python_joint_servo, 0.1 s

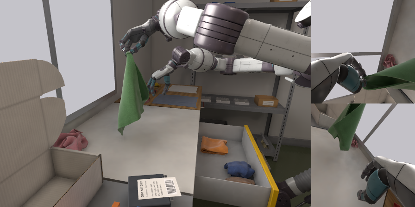R joints 104 52 -66 105 61 -68 23, 813 -207 969, 10 -9 -99, 89 45 5, 41, tips 21 28 153, 30 89 155, 6 89 154. L joints 136 16 -88 80 42 -106 24, 887 68 1219, 12 77 -62, -99 15 0, 0, tips 23 -52 151, 31 -70 154, 6 -66 152. Torso joints 376. Base. Camera 574 897 1273, 22 -93 -31, -97 -23 1
right.servo_j([1.817, 0.905, -1.151, 1.834, 1.059, -1.193, 0.399])
right.gripper.move(0.041)
right.move_thumb(0.021, 0.028, 0.153)
right.move_index(0.030, 0.089, 0.155)
right.move_middle(0.006, 0.089, 0.154)
left.servo_j([2.378, 0.280, -1.528, 1.404, 0.726, -1.844, 0.424])
left.gripper.move(0.000)
left.move_thumb(0.023, -0.052, 0.151)
left.move_index(0.031, -0.070, 0.154)
left.move_middle(0.006, -0.066, 0.152)
torso.move(0.376)
base.move(0.000, 0.000, 0.000)

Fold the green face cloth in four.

right.servo_j([1.828, 0.905, -1.170, 1.955, 0.955, -1.237, 0.423])
right.gripper.move(0.042)
right.move_thumb(0.021, 0.027, 0.153)
left.servo_j([2.378, 0.281, -1.527, 1.404, 0.726, -1.843, 0.423])
left.move_thumb(0.024, -0.071, 0.143)
left.move_index(0.029, -0.054, 0.148)
left.move_middle(0.006, -0.063, 0.150)
